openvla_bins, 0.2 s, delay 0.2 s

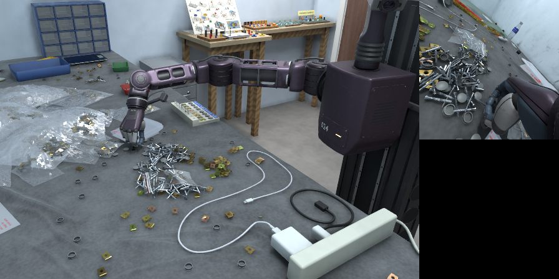R -217 21 1067, 6 89 44, -24 44 -86, 0, tips 15 33 90, 16 44 91, 5 37 56, -8 35 50, -18 34 45. Base. Camera 512, 1 -89 -45

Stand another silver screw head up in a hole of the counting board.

127 124 126 128 128 128 0 128 128 128 128 128 128 128 128 128 128 128 128 128 128 128 128 128 128
